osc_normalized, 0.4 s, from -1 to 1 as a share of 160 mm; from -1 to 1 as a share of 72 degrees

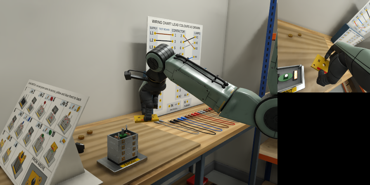R 481 182 148, 3 1 -100, 96 -29 2, 32, tips 21 21 133, 21 91 133, 9 54 77, -13 52 68. Base. Camera -262 517 399, 91 -37 -19, -38 -93 2

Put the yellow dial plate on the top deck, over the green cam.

[-0.138, 0.280, 0.126, 0.004, 0.003, 0.224, 0.71, 0.000, 0.000, 0.000, 0.000, 0.000, 0.000, 0.000, 0.000, 0.000, 0.000, 0.000, 0.000, 0.000, 0.000, 0.000]
